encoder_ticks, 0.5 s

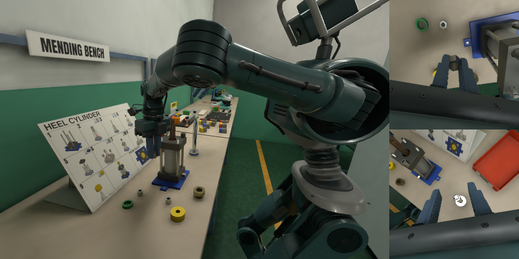R joints 103 75 -85 119 -79 64 1, 459 -233 316, 45 45 -77, 71 -70 0, 46. L joints 107 28 -117 87 -74 73 28, 512 147 160, 0 1 -100, -42 -91 -1, 17. Torso joints 406. Base. Camera 255 674 430, 22 -93 -30, -97 -24 5
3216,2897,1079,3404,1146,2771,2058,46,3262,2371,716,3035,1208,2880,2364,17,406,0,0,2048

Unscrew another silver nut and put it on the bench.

3216,2897,1079,3404,1146,2771,2058,46,3215,2409,687,3051,1160,2828,2105,0,406,0,0,2048
